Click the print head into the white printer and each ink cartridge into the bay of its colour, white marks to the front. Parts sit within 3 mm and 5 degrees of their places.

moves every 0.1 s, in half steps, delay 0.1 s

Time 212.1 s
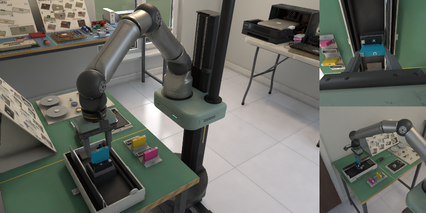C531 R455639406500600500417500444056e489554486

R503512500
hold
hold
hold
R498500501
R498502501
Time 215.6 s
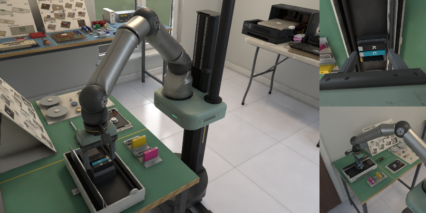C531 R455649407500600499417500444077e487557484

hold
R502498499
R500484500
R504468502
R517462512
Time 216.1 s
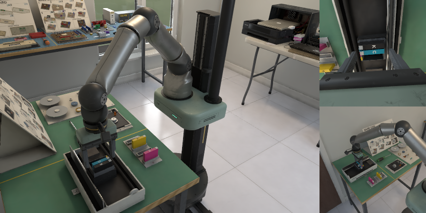C531 R455646406500600500417500444077e488556484

R536466522
R560480539
R577494551
R583506556
R585516555
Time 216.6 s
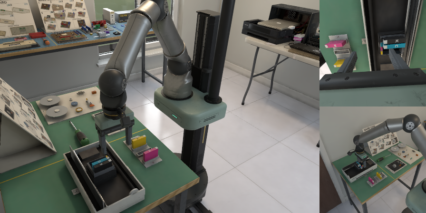C531 R470641416500600499417499444077e495545493

R585524555
R581530553
R573542549
R561552541
R536554522e513504484
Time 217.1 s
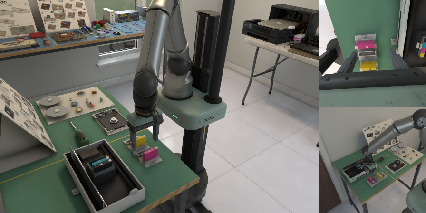C531 R491650431500600499417499444077e505536501

R513550507
R504538502
R498524501
hold
R500504500
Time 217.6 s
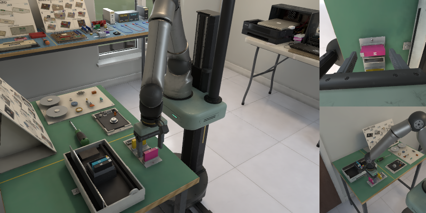C531 R495660433500600500417500444077e506538497

hold
hold
R500500500500500500460
R500498500500500500460
R500500500500500500460
R499500498500500500490
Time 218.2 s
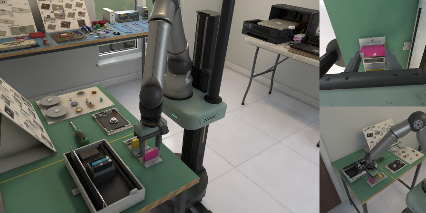C531 R495660433500600500417500444056e506539497

R500496500500500500490
R500480500500500500490
R500458500
R499434498
R492418496
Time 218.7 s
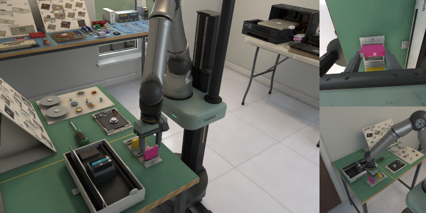C531 R495656433500600500417500444056e507537499

R470420485
R448432470
R426448459
R414462454
R409474450
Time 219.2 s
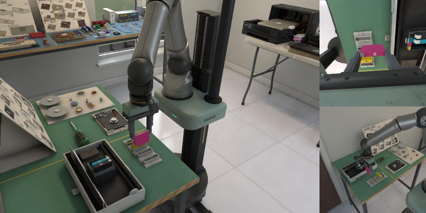C531 R484636427500600500417500444056e505535504

R407482449
R405492448
R411504453
R433518464
R457530475
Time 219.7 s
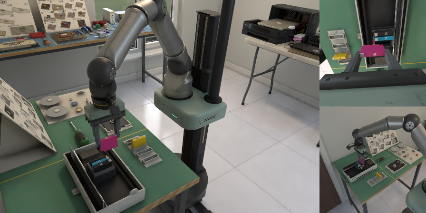C531 R458632413500600500417500444056e492546492

R480538485
R497538493
R503526497
R502516499
R500508500
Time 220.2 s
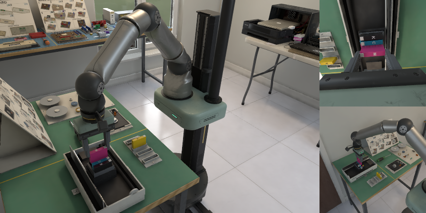C531 R453641409500600500417500444056e488553487

hold
hold
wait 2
R501502502
R501506502
R500508500
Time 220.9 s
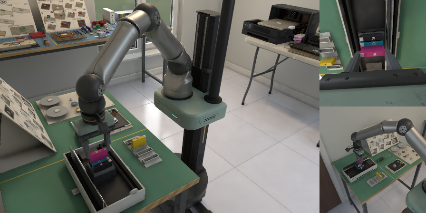C531 R453642409500600500417500444056e488553487

R500510500
R500512500
R500512500
R500512500
R500512500
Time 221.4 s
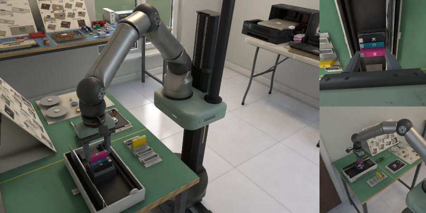C531 R453645409500600500417500444056e488554487

R500514500
R500512500
R500514500
R500518500
R500518500
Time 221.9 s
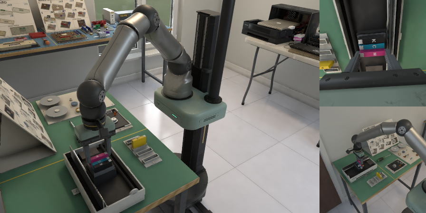C531 R453647409500600499417500444056e487555486

R500518500
R500520500
R500522500
R500520500
R500520500
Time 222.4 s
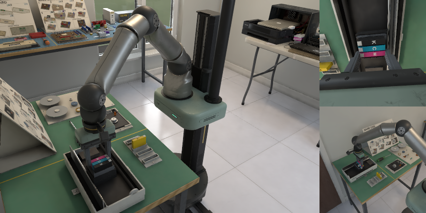C531 R453649409500600499417500444056e487555485

hold
R500518500
R500514500
R500508500
R500504500
R500498500
R500496500
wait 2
R500496500500500500521
hold
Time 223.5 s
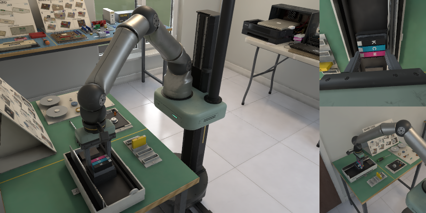C531 R453649409500600500417500444056e487555486

hold
hold
R501496502
R501480502
R504466505
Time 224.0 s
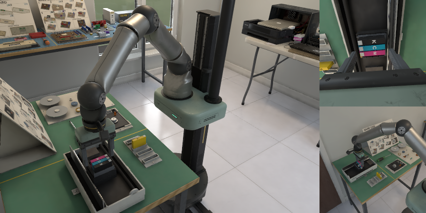C531 R453648409500600500417500444077e487555486

R513462520
R530470540
R546482563
R558496579
R563506585
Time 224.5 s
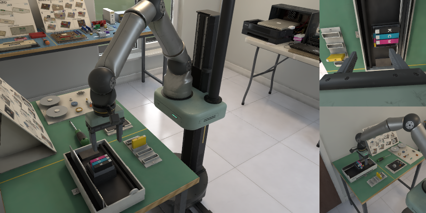C531 R463641422500600499417499444077e494542498

R563514585
R559522583
R558532582
R554544574
R546552561
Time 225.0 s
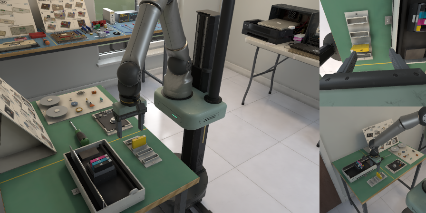C531 R478647443500600499417499444077e503533509

R526556536502500499500
R510550512
R503538503
R500524500
hold
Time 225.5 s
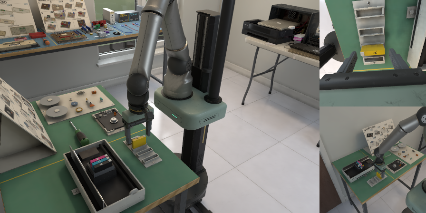C531 R483659450500600500417500444077e503534508

R500502500
hold
hold
R500500500500500500460
R500500500500500500460
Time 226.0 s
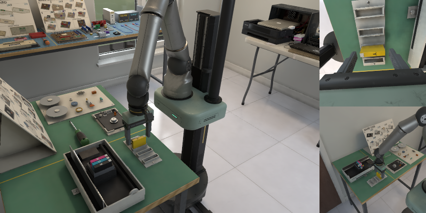C531 R483660450500600500417500444062e502534507

R500500500500500500460
R500500500500500500490
R500496500500500500490
R499480498500500500490
R496460495
R489436486
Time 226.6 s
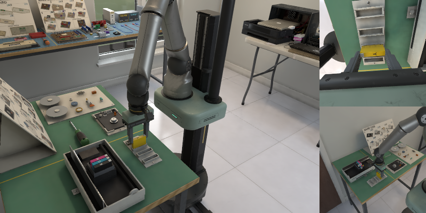C531 R483658450500600500417500444056e503533508

R479422473
R463424458
R449434443e492510483
R442448434
R440460428
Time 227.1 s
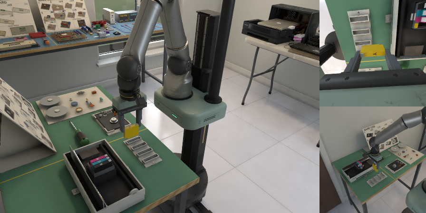C531 R475639441500600500417500444056e504532511

R436470426
R436480423
R436490423
R441504429
R457522450
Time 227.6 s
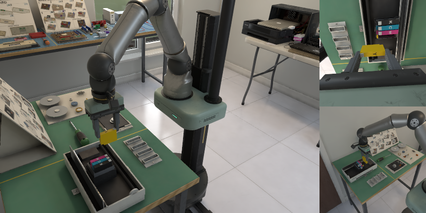C531 R457632420500600500417500444056e493543497

R475534469
R492536483
R499532493
R502522499
R500516500
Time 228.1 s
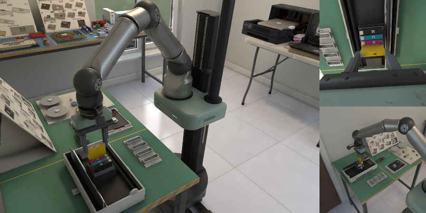C531 R451640412500600500417500444056e488552489

hold
hold
hold
hold
R501502502
hold
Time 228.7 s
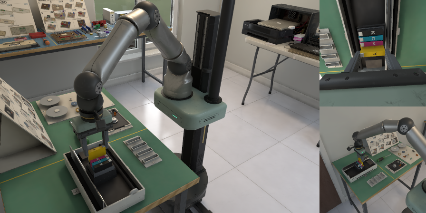C531 R451642412500600500417500444056e488552489

R500506500
R500510500
R500512500
R500510500
R500512500
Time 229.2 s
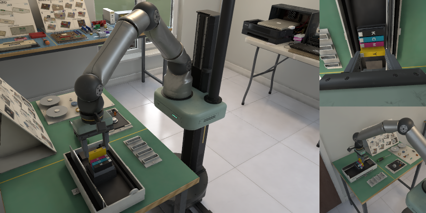C531 R451644412500600500417500444056e487553488

R500512500
R500514500
R500514500
R500514500
R500518500
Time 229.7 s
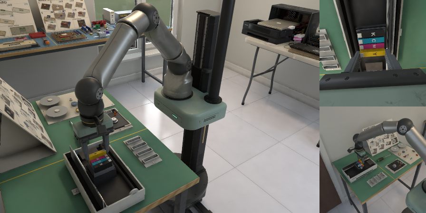C531 R451646412500600499417500444056e487553488

R500520500
R500522500
R500526500
R500524500
R500526500
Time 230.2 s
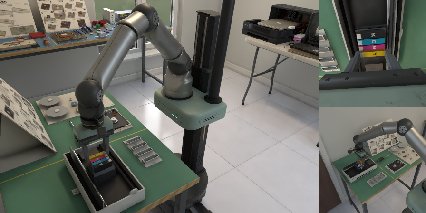C531 R451648412500600499417500444056e487554487

R500530500
hold
R500520500
R500516500
R500510500
R500506500
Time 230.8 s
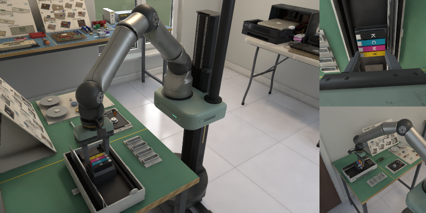C531 R451649412500600499417500444056e486554487

R500500500
R500498500
hold
R500496500
hold
hold
R500500500
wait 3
R500500500500500500524
hold
